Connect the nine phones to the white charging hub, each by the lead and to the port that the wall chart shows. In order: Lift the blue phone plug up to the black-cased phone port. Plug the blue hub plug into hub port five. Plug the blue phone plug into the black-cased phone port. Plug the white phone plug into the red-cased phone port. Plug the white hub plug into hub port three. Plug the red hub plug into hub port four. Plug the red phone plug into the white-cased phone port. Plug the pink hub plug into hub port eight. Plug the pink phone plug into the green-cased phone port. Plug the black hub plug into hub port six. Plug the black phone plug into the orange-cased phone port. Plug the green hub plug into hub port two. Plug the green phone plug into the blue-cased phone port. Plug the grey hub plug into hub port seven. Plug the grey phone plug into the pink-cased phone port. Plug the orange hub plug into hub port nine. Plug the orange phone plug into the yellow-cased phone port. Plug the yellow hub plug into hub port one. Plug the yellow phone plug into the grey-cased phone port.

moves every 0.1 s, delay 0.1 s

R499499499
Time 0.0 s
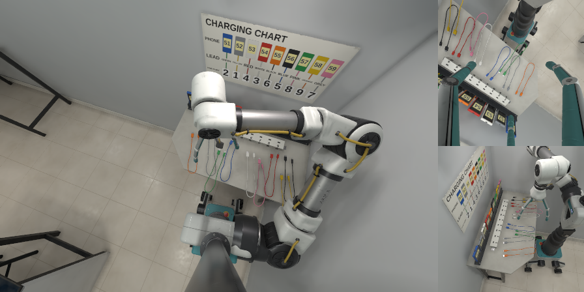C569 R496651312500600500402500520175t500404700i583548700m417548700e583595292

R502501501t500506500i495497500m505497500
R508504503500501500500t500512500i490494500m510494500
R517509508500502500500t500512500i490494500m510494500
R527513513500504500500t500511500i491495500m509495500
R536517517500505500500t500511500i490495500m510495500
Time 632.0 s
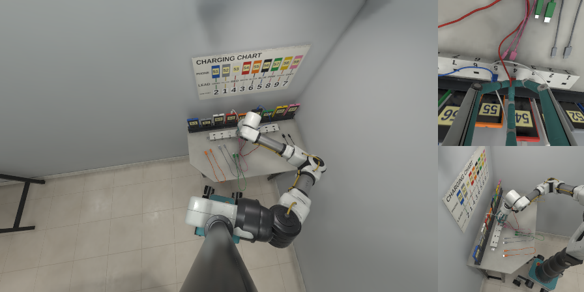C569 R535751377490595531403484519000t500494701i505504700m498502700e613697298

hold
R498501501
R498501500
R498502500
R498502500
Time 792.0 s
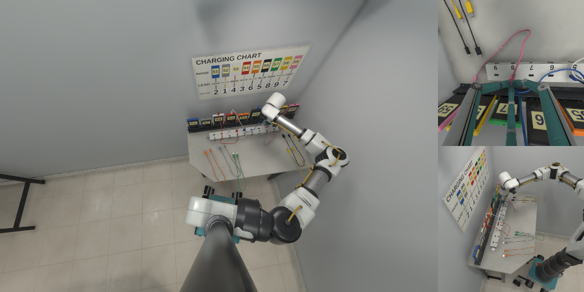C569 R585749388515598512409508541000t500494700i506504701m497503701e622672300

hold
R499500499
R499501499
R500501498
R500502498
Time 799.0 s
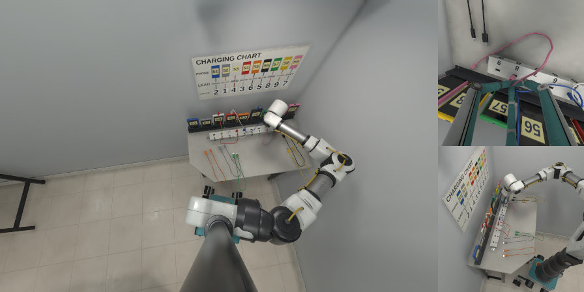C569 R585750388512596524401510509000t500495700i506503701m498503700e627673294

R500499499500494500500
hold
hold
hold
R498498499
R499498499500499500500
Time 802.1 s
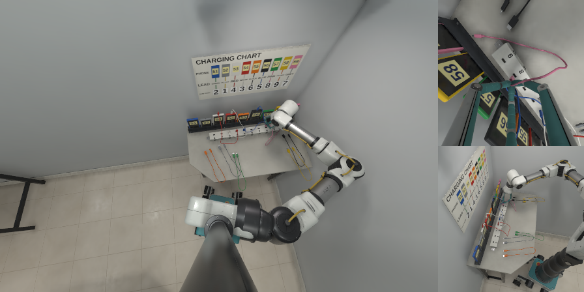C569 R585750388494597525417509445000t500495700i505504701m498503700e631669288

R501499500497490500500
R501498499497492500500e499496502
R500498499498495500500
hold
hold
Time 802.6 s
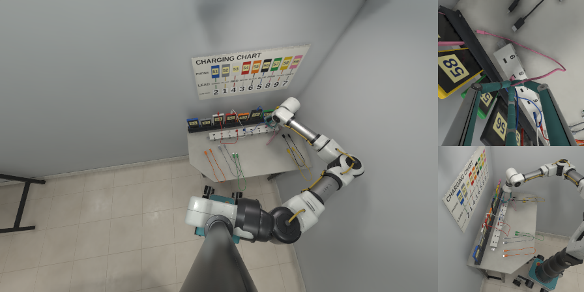C569 R586750388492598520424507435000t500495700i505504701m498503700e630668290

hold
R499499499
R499500499
R499501499
R499501499
R499502499
Rt500513495i484490493m514491493
R499502499t500514494i481489491m516489492
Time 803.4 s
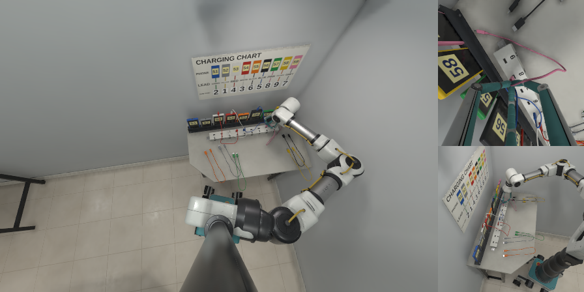C569 R586751388492598520424507435000t500495700i505504701m498503700e630668290

R498503499t500516494i479487490m519488491
Rt500518493i477486489m521486489
R498504499t500520492i475485488m523485488
R498504499t500522491i472484486m526484486
R498504499
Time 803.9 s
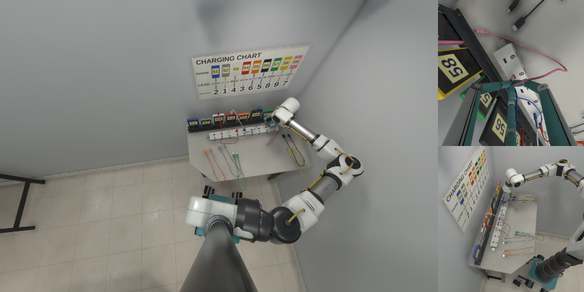C569 R586751388492598520424507435000t500495700i505503700m498503700e630669291

R498504499
hold
hold
hold
R499501498
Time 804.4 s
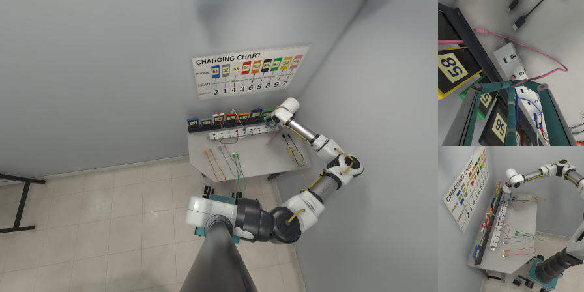C569 R586751388492598520424507435000t500495700i505503700m498503700e630669291

R499499498
R499498498
R499497499
R499496499
R499496499
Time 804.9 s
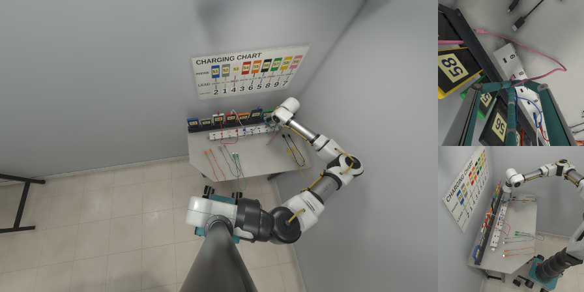C569 R586750388492598520424507435000t500495700i505503700m498503700e630668291

R500496498t500519492i476486488m522486488
R501497498t500513495i483490492m515490493
Rt500511496i485491494m513491494
hold
hold
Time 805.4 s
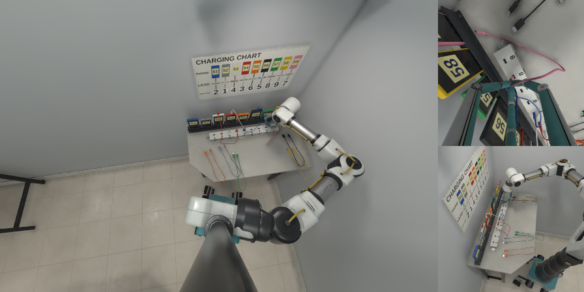C569 R586750387492598520424507435000t500495700i505503701m498503700e631668290

hold
R499498498
R500498498
R500498497
R501498498
hold
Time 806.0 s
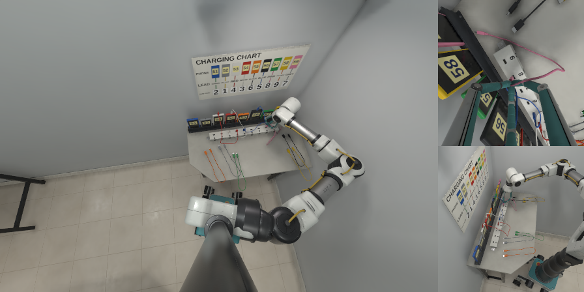C569 R586750387492598520424507435000t500495700i505503701m498503700e631668290

R500499499
hold
hold
R498499499
R498500499
hold
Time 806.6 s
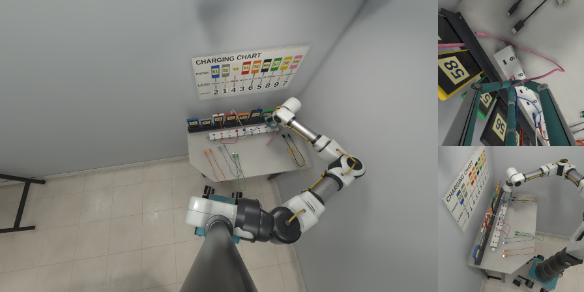C569 R587750387492598520424507435000t500495700i505503701m498503700e631668289

R498501500
hold
R498501500
hold
R498501499
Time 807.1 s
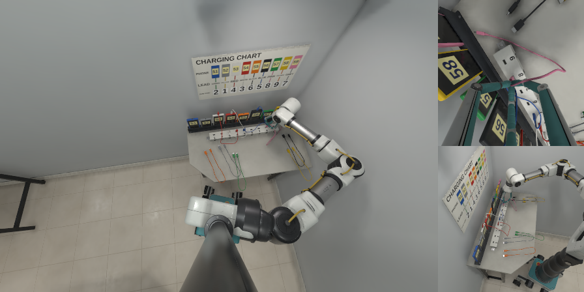C569 R587750387492598520424507435000t500495700i505503701m498503700e631668290

R497501499
R497502499
R497502500t500512496i484491493m514491494
R497502500t500514494i481489491m516489492
R497502499t500516494i479488490m519488491
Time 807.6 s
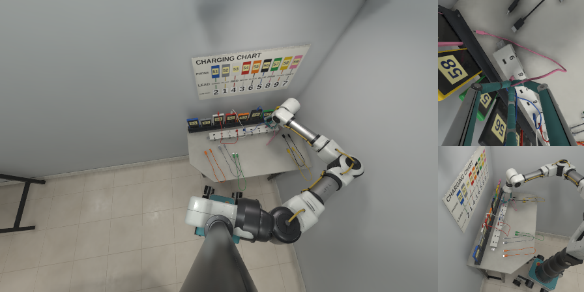C569 R586751387492598520424507435000t500495700i505503701m497503700e631669290

R497503499t500518493i477486489m521487489
Rt500520492i475485487m523485488
Rt500522491i472484486m526484486
hold
hold
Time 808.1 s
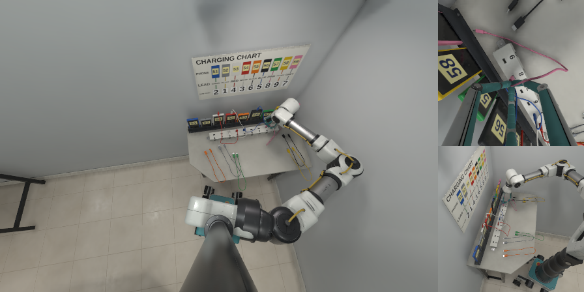C569 R586752388492598520424507435000t500495700i505503700m498503700e630669291

R498502498
R497503498
hold
R498504498
hold
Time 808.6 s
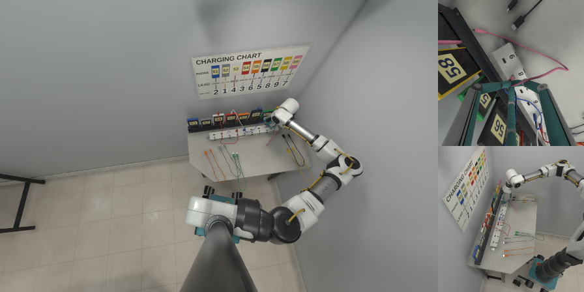C569 R585752388492598520424507435000t500495700i505503700m497503700e630669291

R498504497
R499504497
R499505497
R499505498
hold
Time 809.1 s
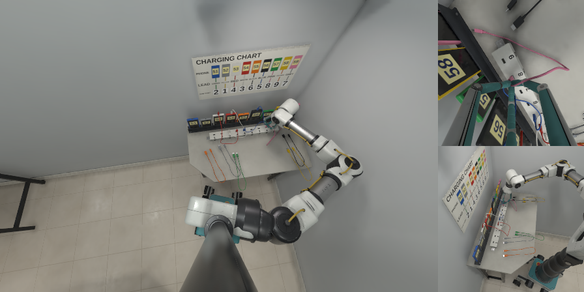C569 R586752388492598520424507435000t500495700i505503700m498503700e630669290

R498505498
hold
hold
hold
R498505499
R498506499
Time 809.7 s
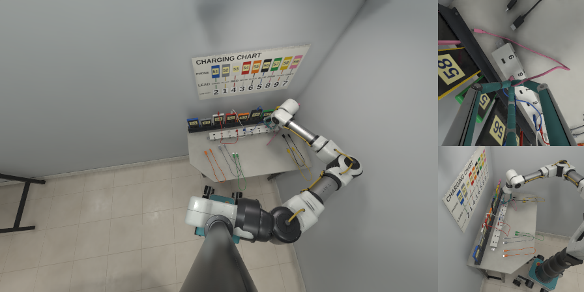C569 R586753388492598520424507435000t500495700i505503700m498503700e630670291

R499507499
hold
R498507498
hold
R498507497
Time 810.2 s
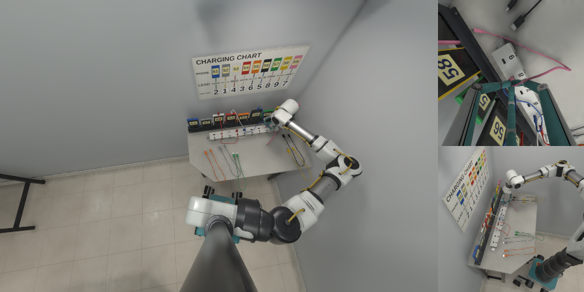C569 R586753388492598521424508435000t500495700i505503700m498503700e630670291

R498507497m525484486
hold
R498507498
hold
hold
hold
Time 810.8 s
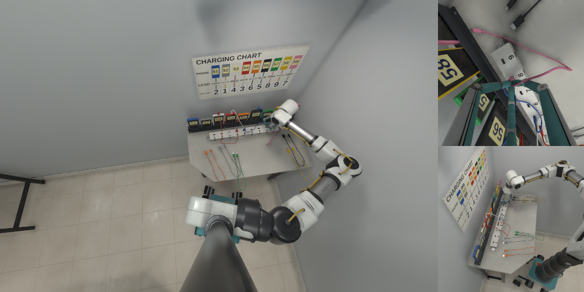C569 R586754388492598521424508435000t500495700i505503700m498503700e630670291

hold
R499507499
R498507499
R498508499
hold
R499508498
hold
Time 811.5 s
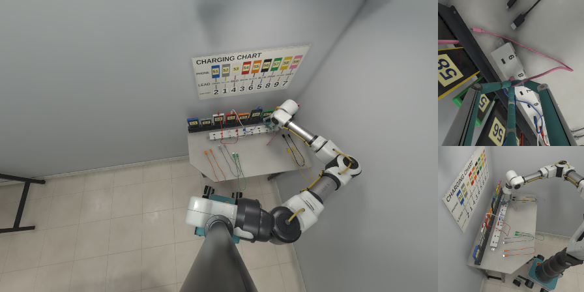C569 R586754388492598521424508435000t500495700i505503700m498503700e630671291

hold
hold
R498508498
hold
hold
